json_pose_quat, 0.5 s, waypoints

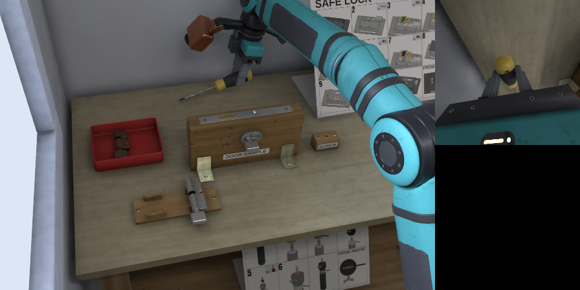R 797 -469 69, 14 15 -98, -73 69 0, 33. Base. Camera 307 473 800, 37 -64 -68, -86 -52 2
{"arm": {"position": [0.797, -0.469, 0.069], "rotation": [0.094, -0.393, 0.914, 0.040], "gripper": 0.033}, "base": [0.000, 0.000, 0.000]}

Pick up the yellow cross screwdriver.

{"arm": {"position": [0.812, -0.454, 0.148], "rotation": [-0.195, -0.384, 0.899, -0.082], "gripper": 0.028}}
